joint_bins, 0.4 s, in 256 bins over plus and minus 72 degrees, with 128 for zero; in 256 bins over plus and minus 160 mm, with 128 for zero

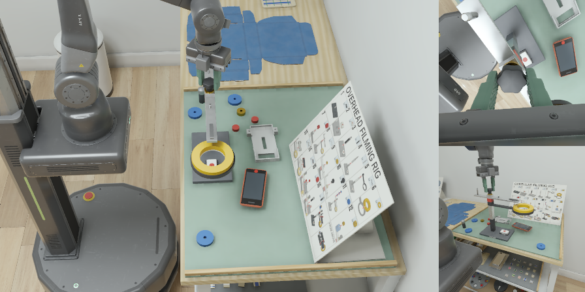R joints -7 15 103 0 63 124, 424 -24 298, 0 0 -100, 89 -46 0, 36. Torso joints 483. Base. Camera 411 -1125 1285, 2 66 -75, 100 -4 -1

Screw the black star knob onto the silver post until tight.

128 128 128 129 128 40 60 128 128 128 128
